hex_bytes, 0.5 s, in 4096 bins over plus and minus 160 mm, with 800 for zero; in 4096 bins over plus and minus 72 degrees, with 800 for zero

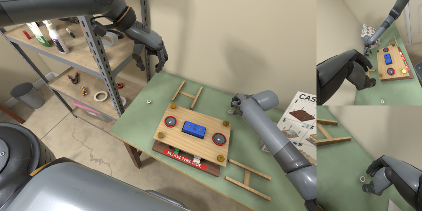R 408 613 437, 0 100 -1, 22 1 98, 34, tips 16 22 124, 26 73 125, 6 72 125, -13 40 67. L -26 296 381, 0 100 0, -100 0 0, 32, tips 17 -22 123, 26 -71 125, 6 -71 125, -13 -40 66. Base. Camera 1493, 0 80 60, 100 0 0

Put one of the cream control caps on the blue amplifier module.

8388849828018017F9A35800800800800800800800800800800800800800800800800800800AA2800800800800800800800800800800800800800800800
